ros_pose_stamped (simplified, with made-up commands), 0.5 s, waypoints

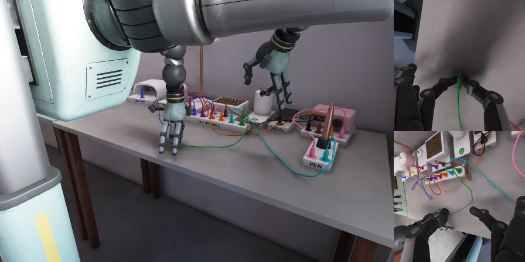R 477 -269 1009, 30 47 -83, -2 -87 -50, 40, tips 0 -30 145, 23 102 129, 0 28 147, -23 102 129. L 379 -33 804, -1 -1 -100, 96 29 -2, 6, tips 0 13 144, 23 -85 141, 0 -11 146, -23 -86 141. Base. Camera -255 -529 1180, 77 50 -39, 54 -84 -1
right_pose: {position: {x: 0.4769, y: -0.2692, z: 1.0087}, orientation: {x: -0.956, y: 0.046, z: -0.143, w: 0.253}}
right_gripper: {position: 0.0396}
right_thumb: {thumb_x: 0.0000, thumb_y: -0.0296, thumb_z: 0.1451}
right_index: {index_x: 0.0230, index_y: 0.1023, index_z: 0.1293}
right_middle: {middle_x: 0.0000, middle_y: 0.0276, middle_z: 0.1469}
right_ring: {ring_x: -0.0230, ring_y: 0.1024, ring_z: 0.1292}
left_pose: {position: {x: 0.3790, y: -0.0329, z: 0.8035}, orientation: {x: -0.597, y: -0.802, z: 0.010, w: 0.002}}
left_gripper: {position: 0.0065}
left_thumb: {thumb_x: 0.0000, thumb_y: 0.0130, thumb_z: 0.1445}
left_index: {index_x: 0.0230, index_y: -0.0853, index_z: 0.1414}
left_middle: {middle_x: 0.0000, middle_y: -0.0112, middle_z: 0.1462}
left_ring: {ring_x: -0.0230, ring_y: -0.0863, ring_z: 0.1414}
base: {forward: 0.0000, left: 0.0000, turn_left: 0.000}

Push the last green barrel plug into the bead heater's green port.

right_pose: {position: {x: 0.4716, y: -0.2576, z: 0.9932}, orientation: {x: -0.954, y: 0.057, z: -0.139, w: 0.260}}
right_gripper: {position: 0.0398}
right_thumb: {thumb_x: 0.0000, thumb_y: -0.0301, thumb_z: 0.1450}
right_index: {index_x: 0.0230, index_y: 0.1029, index_z: 0.1295}
right_middle: {middle_x: 0.0000, middle_y: 0.0273, middle_z: 0.1468}
left_pose: {position: {x: 0.4050, y: -0.0675, z: 0.8711}, orientation: {x: -0.689, y: -0.709, z: 0.110, w: -0.102}}
left_gripper: {position: 0.0000}
left_thumb: {thumb_x: 0.0000, thumb_y: 0.0044, thumb_z: 0.1410}
left_index: {index_x: 0.0230, index_y: -0.0787, index_z: 0.1449}
left_middle: {middle_x: 0.0000, middle_y: 0.0005, middle_z: 0.1407}
left_ring: {ring_x: -0.0230, ring_y: -0.0828, ring_z: 0.1434}
